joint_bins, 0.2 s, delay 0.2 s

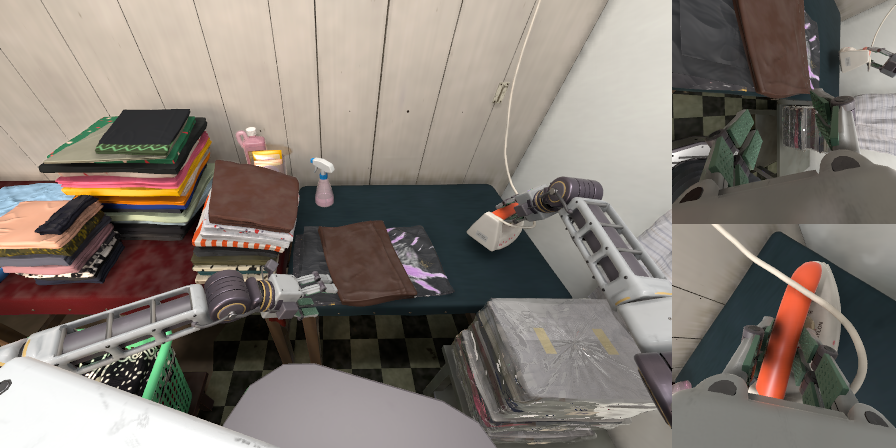R joints 52 28 -34 55 -133 56 57, 854 -341 899, 61 14 -78, -57 -60 -56, 36. L joints -17 63 -20 134 -135 33 90, 432 153 867, 53 -58 -62, 41 -46 79, 75. Torso joints 370. Camera 106 21 1458, 69 19 -70, 26 -97 0

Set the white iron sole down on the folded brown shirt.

128 129 127 129 129 128 129 45 128 128 128 128 128 128 128 171 128
